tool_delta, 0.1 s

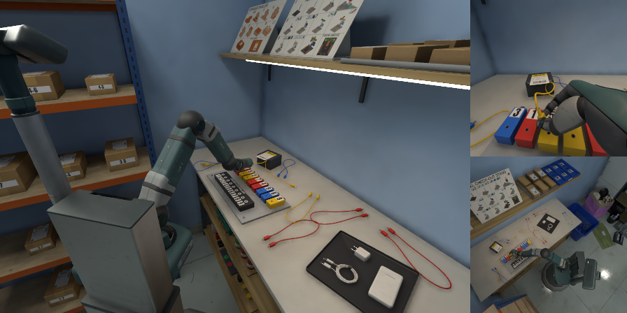R 32 658 1182, -15 69 70, 96 -7 28, 2, tips 17 34 125, 17 56 126, 7 45 63. Base. Camera 742, -1 45 89, 100 3 0

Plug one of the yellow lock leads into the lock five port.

R498500501500500500498t502516495i502484493m500500500
